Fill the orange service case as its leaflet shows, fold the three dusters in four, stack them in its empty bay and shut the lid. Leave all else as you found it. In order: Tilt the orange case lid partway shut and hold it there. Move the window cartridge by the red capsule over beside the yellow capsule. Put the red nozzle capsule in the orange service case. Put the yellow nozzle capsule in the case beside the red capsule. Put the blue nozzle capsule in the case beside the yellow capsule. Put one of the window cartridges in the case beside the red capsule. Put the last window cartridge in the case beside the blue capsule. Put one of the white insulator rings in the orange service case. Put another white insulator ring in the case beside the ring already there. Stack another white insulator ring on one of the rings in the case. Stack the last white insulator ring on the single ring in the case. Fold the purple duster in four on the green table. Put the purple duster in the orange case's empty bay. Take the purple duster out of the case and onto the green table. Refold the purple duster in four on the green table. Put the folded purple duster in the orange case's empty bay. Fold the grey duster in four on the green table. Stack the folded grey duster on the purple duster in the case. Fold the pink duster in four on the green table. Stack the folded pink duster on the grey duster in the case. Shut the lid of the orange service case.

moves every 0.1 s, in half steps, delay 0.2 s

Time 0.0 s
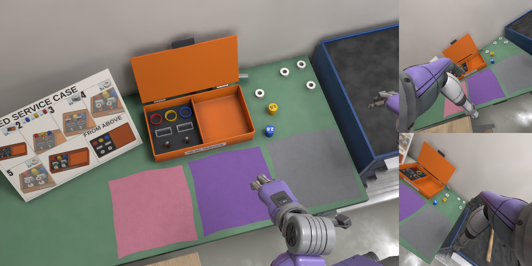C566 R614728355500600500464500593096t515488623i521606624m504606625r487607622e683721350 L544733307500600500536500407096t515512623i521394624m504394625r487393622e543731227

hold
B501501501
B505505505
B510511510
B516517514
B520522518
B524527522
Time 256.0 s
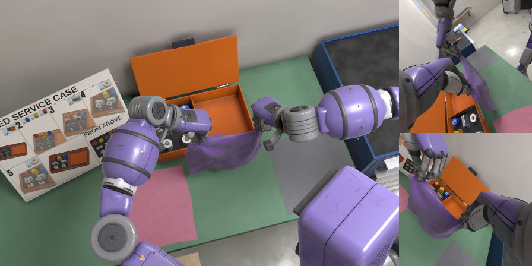C566 R541755369499600502451498587000t514539625i524548625m506549626r490543556e629705355 L499755360502600501403502476000t515460626i521448626m503451627r487453622e457714286

hold
hold
hold
hold
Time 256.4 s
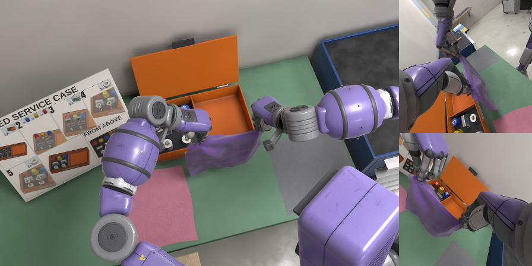C566 R541755369499600502452498587000t514539625i524548625m506549626r490543556e629705355 L499756360502600501403502476000t515460626i521448626m503451627r487453622e457714286

hold
hold
hold
hold
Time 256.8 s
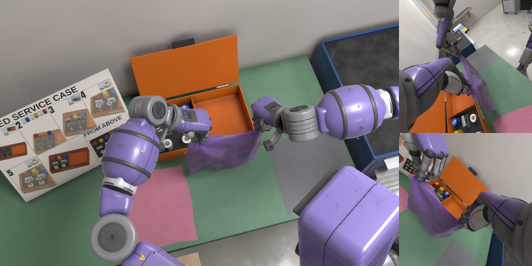C566 R541755369499600502451498587000t514539625i524548625m506549626r490543556e629705356 L499756360502600501403502476000t515460626i521448626m503451627r487453622e457714286

hold
hold
hold
hold
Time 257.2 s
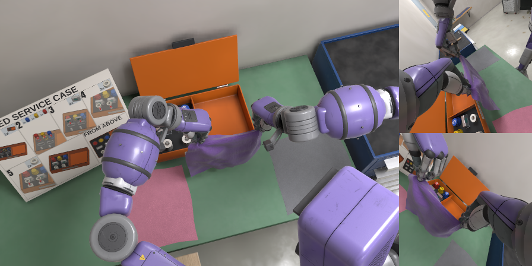C566 R541756369499600502451498587000t514539625i524548625m506549626r490543556e629705356 L499756360502600501403502476000t515460626i521448626m503451627r487453622e457714286

hold
hold
hold
hold
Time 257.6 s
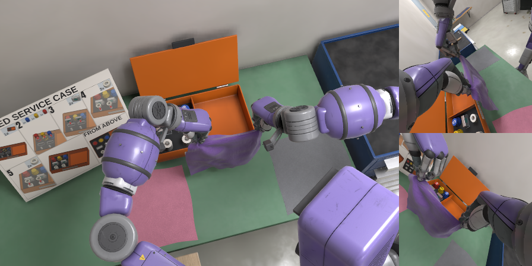C566 R541756369499600502451498587000t514539625i524548625m506549626r490543556e629705356 L499756360502600501403502476000t515460626i521448626m503451627r487453622e457714286

hold
R501508504500502500500e500500500 L499502506
R500516510500504500500e496500501 L500504510
R498522514500506500500 L499504513
R496524512500506500500 L496506512
R498520511500506500500 L498504511
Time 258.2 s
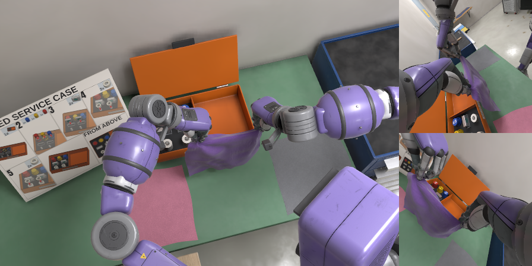C566 R541759371499600502454498589000t514539625i524548625m506549626r490543556e629705356 L499756362502600500403502476000t515460626i521448626m503451627r487453622e458714288

R498520511500506500500 L498504511
R498522511500506500500 L499504513
R498522511500506500500 L498504511
L499504506
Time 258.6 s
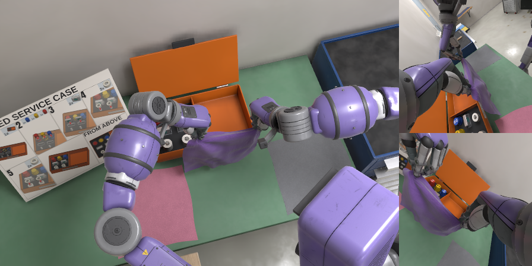C566 R541763373499600502458498591000t514539625i524548625m506549626r490543556e627707357 L498757364502600501403502476000t515460626i521448626m503451627r487453622e459715290

R500504503
L500500500
hold
hold
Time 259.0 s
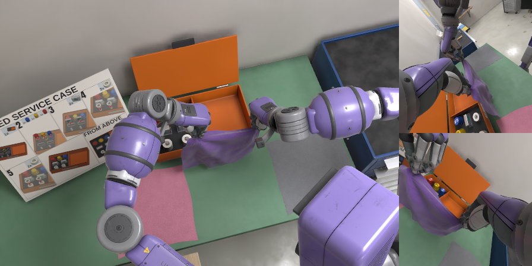C566 R540765374500600502459498591000t514539625i524548625m506549626r490543556e626708357 L498758365502600501403502476000t515460626i521448626m503451627r487453622e459715291

hold
hold
hold
hold
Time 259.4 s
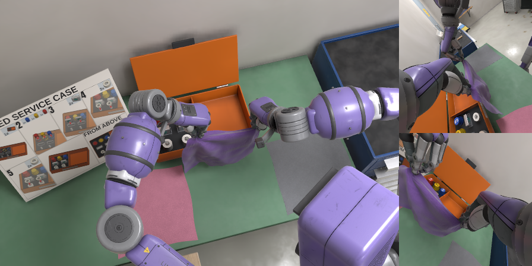C566 R540765374500600502459498591000t514539625i524548625m506549626r490543556e626708357 L498758365502600501403502476000t515460626i521448626m503451627r487453622e459715291

hold
hold
hold
R504508492497502500500 L503508490
R507516483496502498500 L509516481
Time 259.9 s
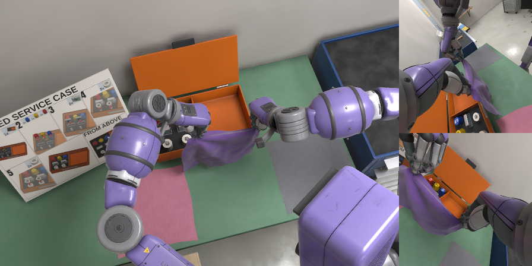C566 R540764374499600502459498591000t514539625i524548625m506549626r490543556e626708357 L498758365502600501403502476000t515460626i521448626m503451627r487453622e459715291

R509520479496502498500 L510518476
R509518479493504497500 L508516477
R509520479493504497500 L508518477
R509520479493502497500 L508520477
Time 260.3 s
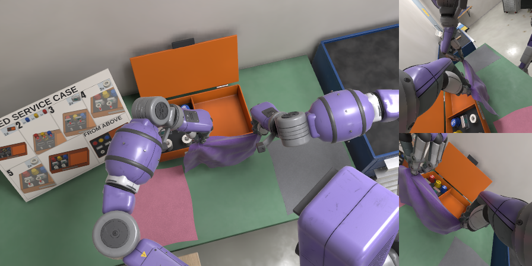C566 R542768370501600498461502592000t514539625i524548625m506549626r490543556e627710357 L500761361502600501403502476000t515460626i521448626m503451627r487453622e457717287

R508520480496502498500 L508520477
R508520480496504498500e496500501 L508520477
R507522478496504498500 L507520478
R507520478496502498500 L507520478
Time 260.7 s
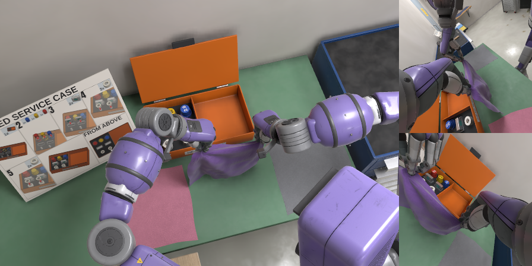C566 R544772365502600495463506593000t514539625i524548625m506549626r490543556e626711358 L502765356502600501403502476000t515460626i521448626m503451627r487453622e454718283

R507520478495502496500 L507520478e492498481
R507520478494502499500 L507520478e493500483
R505520479494502499500 L507518478
R506522481496502498500 L507522478
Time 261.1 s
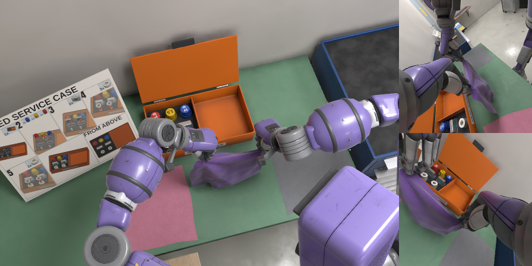C566 R545777360503600491465509593000t514539625i524548625m506549626r490543556e626712358 L503769351502600501403502476000t515460626i521448626m503451627r487453622e453719280

R507522478496502498500 L507522478
R507522478496502498500 L505522477
R506522481496502498500 L504522478
R506522481497502500500 L505522479
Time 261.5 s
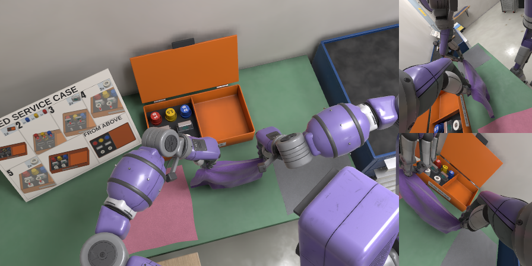C566 R547781356504599488467513593000t514539625i524548625m506549626r490543556e625714359 L505774346502600501403502476000t515460626i521448626m503451627r487453622e451721276

R505522479497502500500 L506522481
R505522479496502498500 L506522481
R505522482496502498500 L505524479
R505524482 L505524479
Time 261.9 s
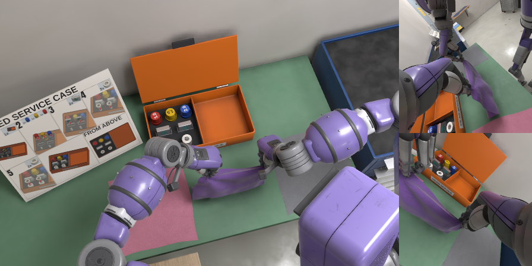C566 R548786352505599486468515594000t514539625i524548625m506549626r490543556e623717359 L506779342502600501403502476000t515460626i521448626m503451627r487453622e450723273

R506524481497502500500 L503522480
R506524481497502500500 L505524479
R506524481497502500500e492508503 L505524479e495502489
R505524482497500500500 L505524482
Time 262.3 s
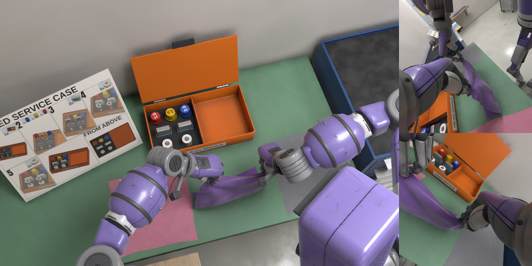C566 R549791348505599484470517594000t514539625i524548625m506549626r490543556e622720360 L507784338502600501403502476000t515460626i521448626m503451627r487453622e448725270

R505524482497500500500 L505522482
R503522480496502498500 L505522482
R505522479 L505524479
R505522482 L503522480
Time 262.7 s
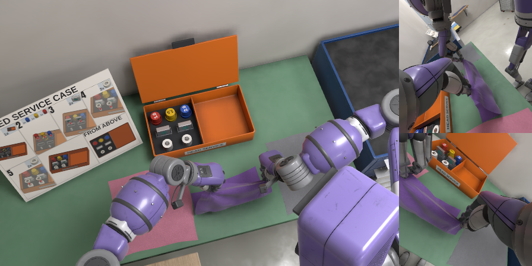C566 R550796344506598481471519594000t514539625i524548625m506549626r490543556e620723360 L508789334502600501403502476000t515460626i521448626m503451627r487453622e448726268

R502514489 L504514488
R502506496
hold
hold
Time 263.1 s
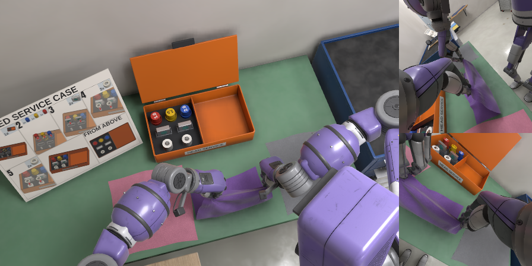C566 R550799341506598481471520594000t514539625i524548625m506549626r490543556e619725361 L508792331502600501403502476000t515460626i521448626m503451627r487453622e447728267

R496504501507500503500 L497508495
R491510501515500504500 L496518491
R491514501519500506500 L495524489
R491512504520500508500 L494522492
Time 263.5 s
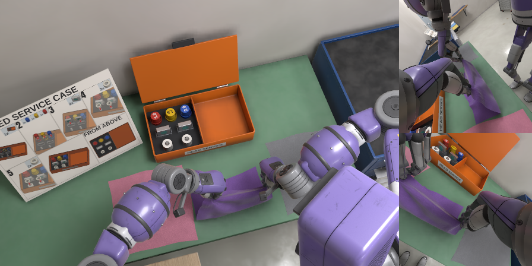C566 R550800342505599486471515594000t514539625i524548625m506549626r490543556e618726361 L508794330502600500403502476000t515460626i521448626m503451627r487453622e447728266

R492510506519502506500 L493522497
R491508509519502506500e474508498 L492522503
R491508511522500507500 L491520509
R492506513521500505500 L491518511
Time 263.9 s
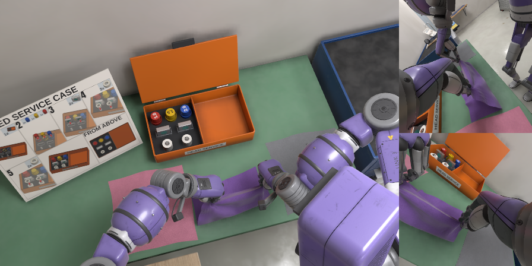C566 R547802343500600500471500596000t514539625i524548625m506549626r490543556e613729361 L507798330502600501403502476000t515460626i521448626m503451627r487453622e447730265

R494508512519500506500 L490518514
R492508513520500508500 L489516515
R492508513521500505500 L489516515
R494510512521500505500 L492516516
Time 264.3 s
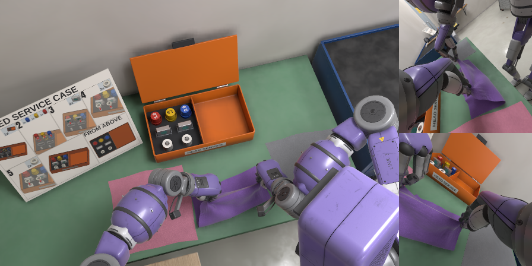C566 R546803347495599515471484594000t514539625i524548625m506548626r490543556e609732361 L505802333502600500403502476000t515460626i521448626m503451627r487453622e448732267

R493510510519500506500e476514497 L492518516
R494512512519500506500e476514497 L492518516
R494514512521500505500e477518495 L493518515
R494514512522500507500e478522493 L493518515
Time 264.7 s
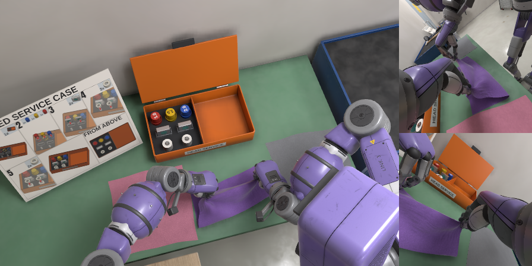C566 R544805350491595529472470591000t514539625i524548625m506548626r490543556e604735360 L503806336502600500403502476000t515460626i521448626m503451627r487453622e448734270

R494514512520500508500e478522493 L490518514
R495516511519500506500 L492520513
R496514512519500506500 L494520512
R495516511519500506500e489534491 L495522511e505504514
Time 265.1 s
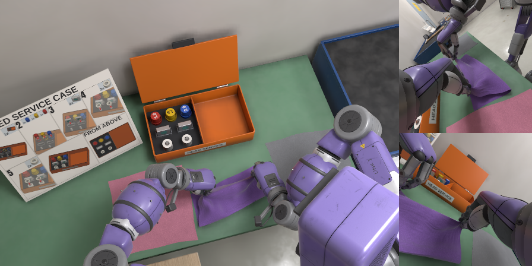C566 R542808353487589543474455586000t514539625i524547625m506548626r490543556e599740359 L501810339502600500403502476000t515460626i521448626m503451627r487453622e450736273

R497520507521500505500e497548490 L496524508
R500522503519500506500e502554486 L497522507
R500514500512500504500e503534490 L500514503
L498504501
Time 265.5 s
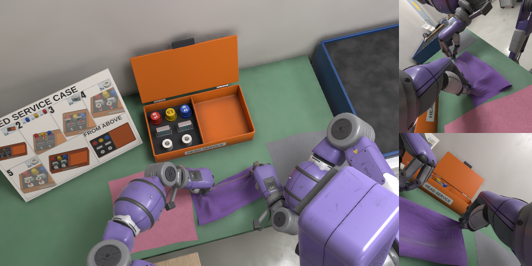C566 R542812355483581556476442578000t514539625i524547625m506548626r490543556e598749357 L500815341502600500403502476000t515460626i521448626m503451627r487453622e451738275

hold
hold
hold
hold
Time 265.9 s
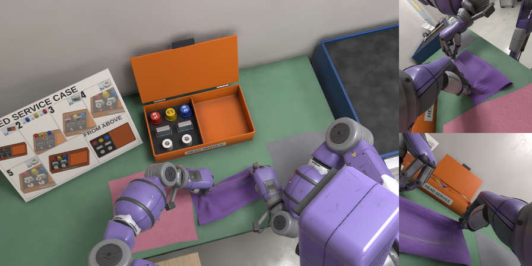C566 R541812355483581556476441577000t514539625i524547625m506548626r490543556e598750356 L500815341502600501403502476000t515460626i521448626m503451627r487453622e451738275

hold
hold
hold
hold
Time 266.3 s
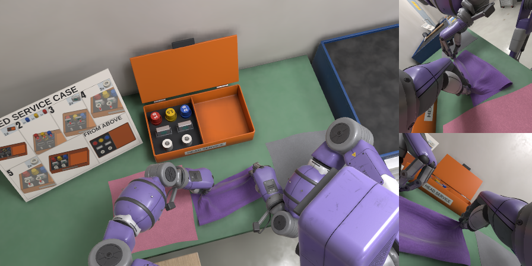C566 R541812355483581556476441577000t514539625i524547625m506548626r490543556e598750356 L500815341502600501403502476000t515460626i521448626m503451627r487453622e451738275

hold
hold
hold
hold
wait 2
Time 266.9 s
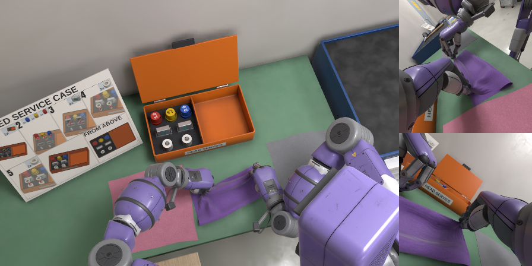C566 R542812355483581556476441577000t514539625i524547625m506548626r490543556e598750356 L500815341502600501403502476000t515460626i521448626m503451627r487453622e451738275

hold
hold
hold
hold
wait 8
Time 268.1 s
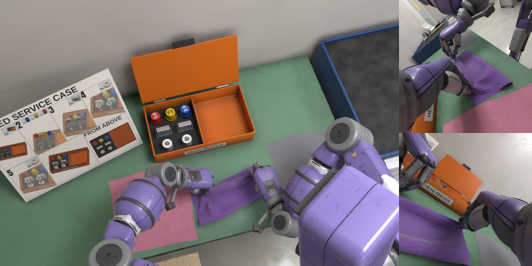C566 R542812355483581556476441577000t514539625i524547625m506548626r490543556e598750356 L500815341502600501403502476000t515460626i521448626m503451627r487453622e451738275

hold
hold
hold
hold
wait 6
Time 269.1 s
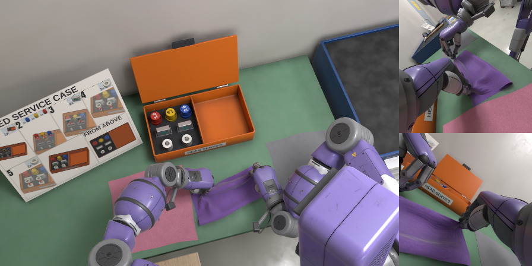C566 R542812355483581556476441577000t514539625i524547625m506548626r490543556e598750356 L500815341502600501403502476000t515460626i521448626m503451627r487453622e451738275

hold
hold
hold
hold
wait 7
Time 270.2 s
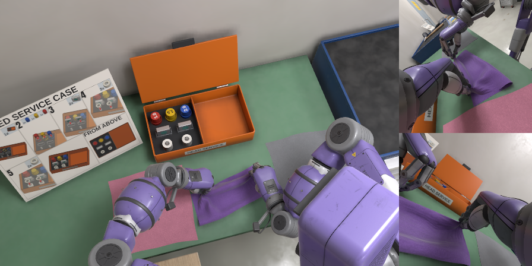C566 R542812355483581556476441577000t514539625i524547625m506548626r490543556e598750356 L500815341502600501403502476000t515460626i521448626m503451627r487453622e451738275

hold
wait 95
R500494497494498499500
R499484496490496497500e523490508
R499480496488494496500e530488508
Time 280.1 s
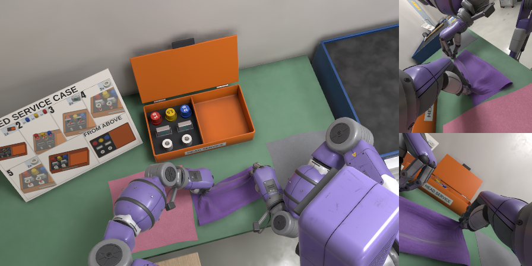C566 R541812354483582554475443578000t514539625i524547625m506548626r490543556e599750356 L500815341502600501403502476000t515460626i521448626m503451627r487453622e451738275

R501480494487494495500e530486508
R501480492487494495500
R499484488488492496500
R500486486488492496500
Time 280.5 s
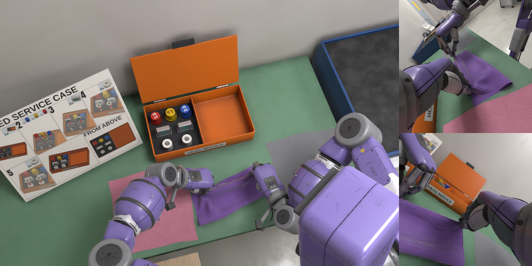C566 R542808353484587546470451582000t514539625i524547625m506548626r490543556e605747358 L500815341502600501403502476000t515460626i521448626m503451627r487453622e451738275

R502488486489494495500
R504488485489494495500
R501490484489492495500
R500494490492494496500
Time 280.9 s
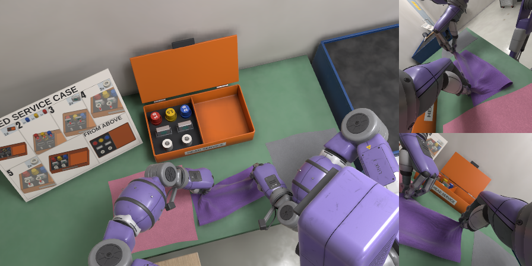C566 R542806349484591538465459584000t514539625i524547625m506548626r490543556e607744359 L500815341502600501403502476000t515460626i521448626m503451627r487453622e451738275

R500498497
hold
hold
R501506502
R501514502
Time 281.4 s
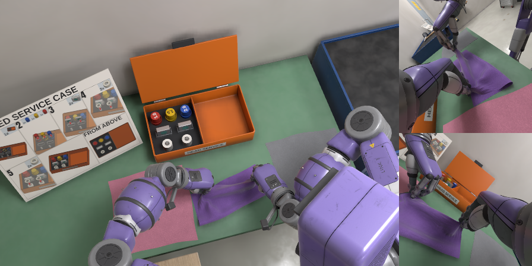C566 R542805348485593535462462584000t514539625i524547625m506548626r490543556e608742359 L500815341502600501403502476000t515460626i521448626m503451627r487453622e451738275

R502520503
R501520504
R501520502e497506500
R502518496498500501500
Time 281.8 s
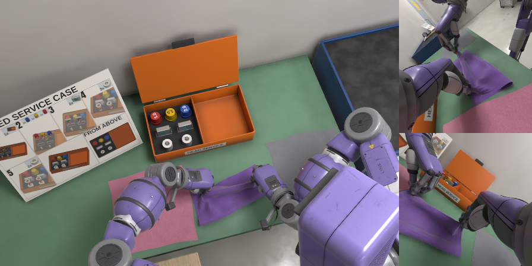C566 R542808348485593535462462584000t514539625i524547625m506548626r490543556e609744359 L500815341502600501403502476000t515460626i521448626m503451627r487453622e451738275

R503516493497500500500
R503514490
R504514488496500498500
R505512487
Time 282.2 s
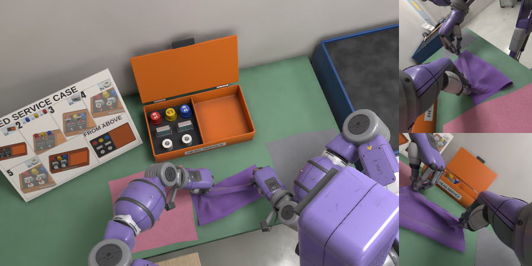C566 R543812347485593533462464585000t514539625i524547625m506548626r490543556e608746358 L500815341502600501403502476000t515460626i521448626m503451627r487453622e451738275

R505512487496500498500
R502512486496500498500
R502512486493500497500
R502512486493500497500
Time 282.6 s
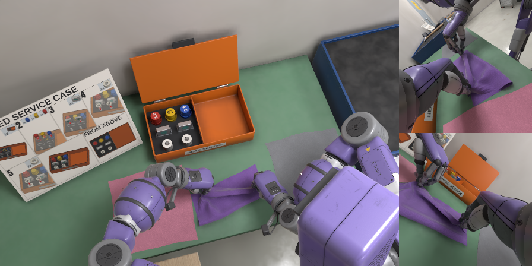C566 R543815344487594530462467586000t514539625i524547625m506548626r490543556e608749358 L500815341502600501403502476000t515460626i521448626m503451627r487453622e451738275

R504510485493500497500e494502499
R502510486493500497500
R501506492
hold
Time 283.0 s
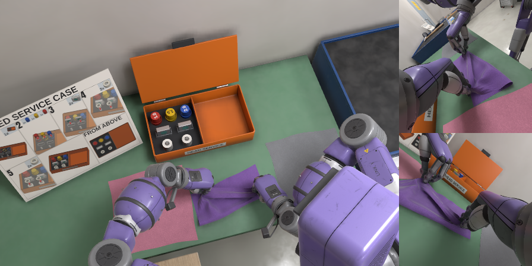C566 R544817341488596526461472588000t514539625i524547625m506548626r490543556e607749358 L500815341502600501403502476000t515460626i521448626m503451627r487453622e451738275

hold
R499500508503500500500 L500502500
R499498516507500503500
R497496520508500504500 L500504500
R497496520508500504500
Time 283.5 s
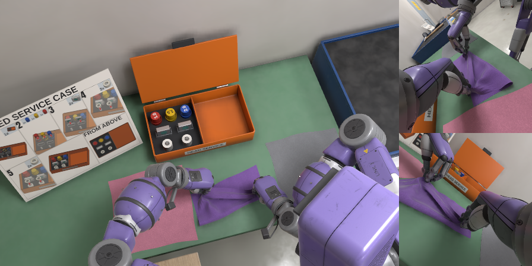C566 R544817342488596527461471587000t514539625i524547625m506548626r490543556e607750358 L500815341502600501403502476000t515460626i521448626m503451627r487453622e451738275

R497498520508500504500 L500502500
R497498520508500504500 L500502500
R497498520507500503500 L500504500
R497500520507500503500 L500504500
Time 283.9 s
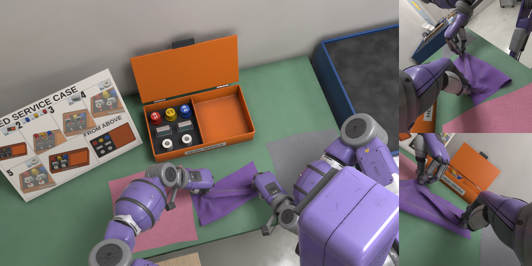C566 R543816346485593532462464585000t514539625i524547625m506548626r490543556e608749358 L500816341502600501403502476000t515460626i521448626m503451627r487453622e451739276

R497502520507500503500e513508498 L500504500
R497502520e519512496
R498502521504500502500 L500502500
R496500522505500504500 L500504500
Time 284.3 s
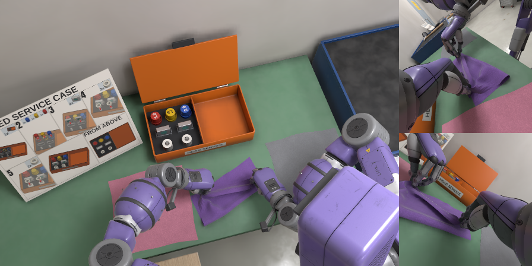C566 R542816350484592537463460584000t514539625i524547625m506548626r490543556e610750357 L500816341502600501403502476000t515460626i521448626m503451627r487453622e451739276

R497502520504500502500
R495502518504500502500e512506499 L500504500
R499500513
hold
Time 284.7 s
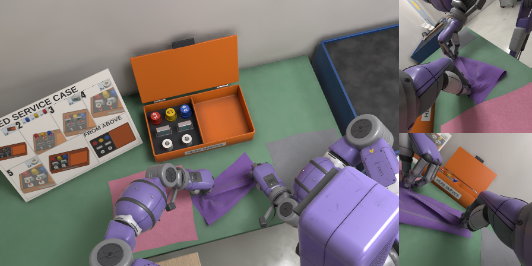C566 R541816355482590540463456582000t514539625i524547625m506548626r490543556e612751357 L500817341502600501403502476000t515460626i521448626m503451627r487453622e451739276

hold
hold
R501484504492500496500 L500480503
R501468509484500492500 L500460507
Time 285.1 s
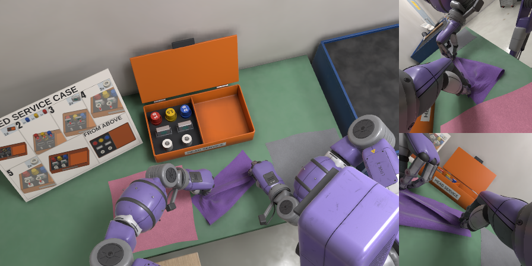C566 R542816356482590539463457582000t514539625i524547625m506548626r490543556e613751357 L500817341502600500403502476000t515460626i521448626m503451627r487453622e451740276

R503458510481500491500 L503450510
R503460508481500491500 L504452509
R501458512483500493500e519452509 L503452510
R500458514487500495500e517452507 L502454513
